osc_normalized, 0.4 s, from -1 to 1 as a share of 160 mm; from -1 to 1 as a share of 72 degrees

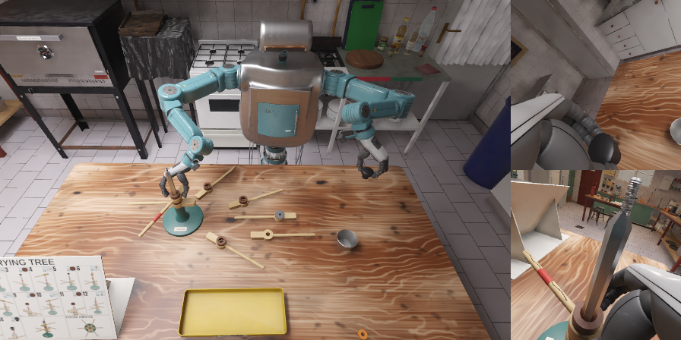R 612 -369 166, 44 2 -90, 3 -100 0, 56, tips 15 11 124, 21 83 125, 4 82 125. L 529 335 292, 0 0 -100, -50 -87 0, 32, tips 16 -22 124, 21 -71 125, 4 -68 125. Base. Camera 1215 3 979, -68 -7 -73, -11 99 0

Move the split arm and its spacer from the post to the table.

[0.034, 0.001, -0.025, 0.000, 0.000, 0.000, -0.17, 0.000, 0.000, 0.000, 0.000, 0.000, 0.000, 0.000, 0.000, 0.000, 0.000, 0.000, 0.000, 0.000, 0.000, 0.000, 0.64, 0.000, 0.000, 0.000, 0.000, 0.000, 0.000, 0.000, 0.000, 0.000, 0.000, 0.000, 0.000]
